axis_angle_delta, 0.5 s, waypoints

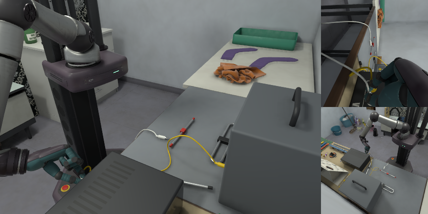R 453 -268 57, 71 34 -62, -26 94 21, 0, tips 19 35 125, 23 51 126, 6 45 62, -10 43 56, -22 42 51. Base. Camera 899 -424 522, -59 62 -52, 73 69 -2

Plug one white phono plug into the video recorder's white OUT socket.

position: 0.9 0.4 0.2; rotation: 0.27 -0.95 -0.18 5.7; thumb: -0.2 1.7 -0.6; index: -0.4 -1.5 -0.6; middle: 0.0 0.0 0.0; ring: 0.0 -0.1 0.0; little: 0.1 -0.1 0.0
base: 0.0 0.0 0.0
